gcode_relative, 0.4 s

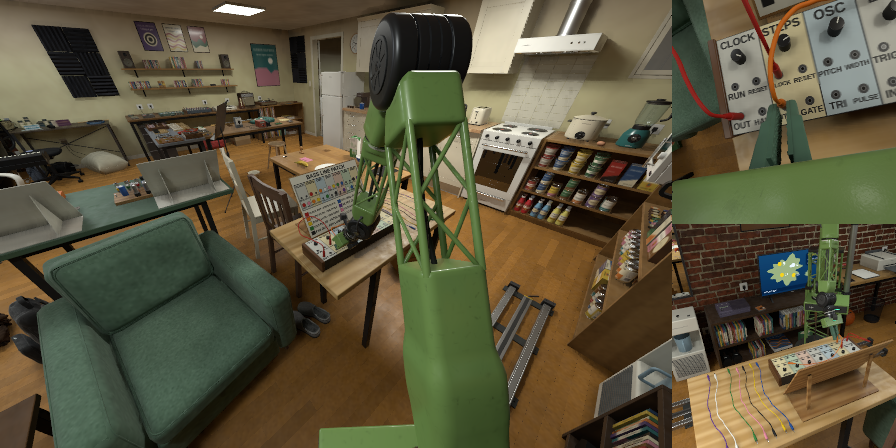R 754 162 875, 46 35 -81, 60 -80 0, 9. Base. Head -2 35. Camera 28 192 1493, 82 -3 -57, -3 -100 0

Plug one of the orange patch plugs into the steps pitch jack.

G91 G1 X0.5 Y-0.1 Z-8.9 A0.0 B0.0 C0.0 S0.0
